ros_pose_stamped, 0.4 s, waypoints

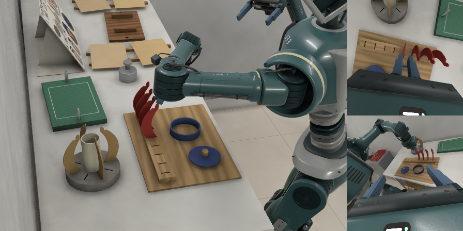R 330 -193 347, 14 93 -34, 96 -21 -19, 110. L 469 190 181, 30 30 -91, 71 -70 0, 14. Base. Camera -306 1463 1161, 40 -71 -57, -86 -51 3
right_pose: {position: {x: 0.3301, y: -0.1928, z: 0.3473}, orientation: {x: -0.670, y: -0.469, z: -0.396, w: 0.418}}
right_gripper: {position: 0.1100}
left_pose: {position: {x: 0.4689, y: 0.1895, z: 0.1810}, orientation: {x: -0.901, y: -0.376, z: -0.200, w: 0.084}}
left_gripper: {position: 0.0138}
base: {forward: 0.0000, left: 0.0000, turn_left: 0.000}

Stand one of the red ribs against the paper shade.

right_pose: {position: {x: 0.3303, y: -0.1930, z: 0.3472}, orientation: {x: -0.670, y: -0.469, z: -0.396, w: 0.418}}
left_pose: {position: {x: 0.4846, y: 0.2052, z: 0.1302}, orientation: {x: -0.901, y: -0.377, z: -0.199, w: 0.081}}
left_gripper: {position: 0.0196}
base: {forward: 0.0000, left: 0.0001, turn_left: 0.000}
